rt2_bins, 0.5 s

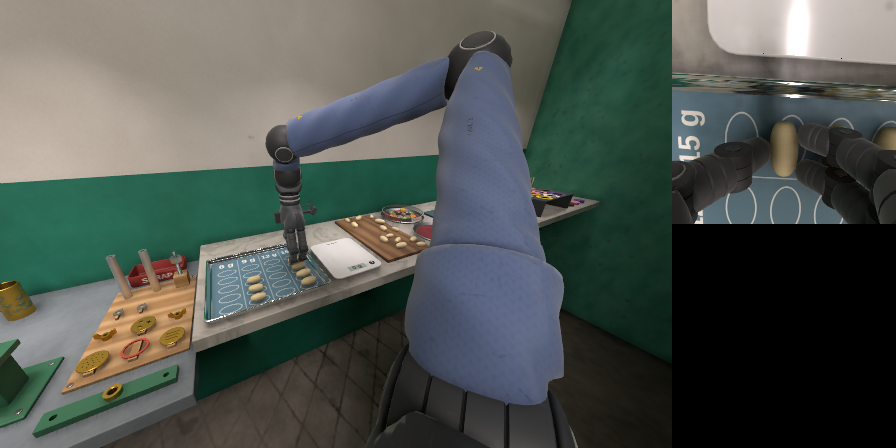R 574 -537 32, 0 0 -100, -87 48 0, 19, tips 0 -22 177, 15 20 178, -15 20 178. Base. Head -56 22. Camera 105 -84 406, 51 -77 -38, -83 -56 0

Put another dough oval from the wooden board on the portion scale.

0 126 111 154 127 127 152 214 128 125 128 128 130 128 128 130 128 128 128 128 128 128
